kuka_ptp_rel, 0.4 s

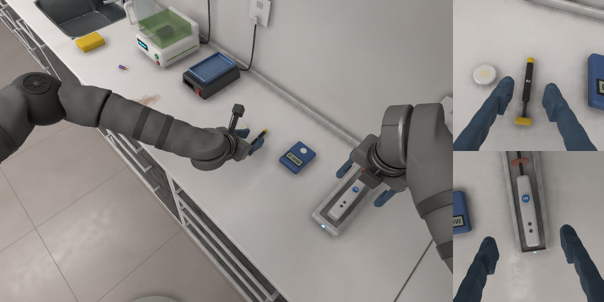R joints 102 53 -98 89 -126 100 -157, 631 -369 1035, 25 -8 -97, -31 -95 0, 80. L joints 88 6 -112 78 -161 62 -107, 721 -73 906, 76 -16 -63, -21 -98 -1, 38. Camera 242 -224 1571, 50 25 -83, 47 -88 2

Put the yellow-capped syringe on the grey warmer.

L: PTP_REL {A1 -1.00, A2 -2.11, A3 -1.85, A4 -4.79, A5 1.56, A6 -3.69, A7 1.23}
L: GRIP(38.0)
